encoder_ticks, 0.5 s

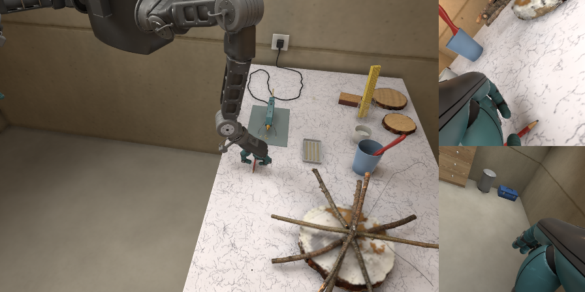R joints 94 17 -82 90 -123 87 -101, 596 30 355, 4 7 -100, 100 -9 3, 96, tips 15 -12 123, 21 106 124, 4 106 125, -13 107 122. L joints -21 116 -61 119 -130 46 -19, 71 630 20, -18 -8 -98, 39 -92 0, 14, tips 17 -27 107, 17 -67 108, 6 -44 74, -10 -40 66. Torso joints 336. Base. Camera 836 989 870, -61 -41 -67, -56 83 0
3118,2243,1115,3077,646,3038,894,96,15,-12,123,21,106,124,4,106,125,-13,107,122,1815,3368,1360,3407,574,2577,1837,14,17,-27,107,17,-67,108,6,-44,74,-10,-40,66,336,0,0,2048

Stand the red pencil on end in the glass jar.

3118,2243,1115,3078,646,3038,894,96,15,-12,123,21,106,124,4,106,125,-13,107,122,1813,3357,1362,3406,561,2585,1843,14,17,-27,107,17,-67,108,6,-44,74,-10,-40,66,336,0,0,2048
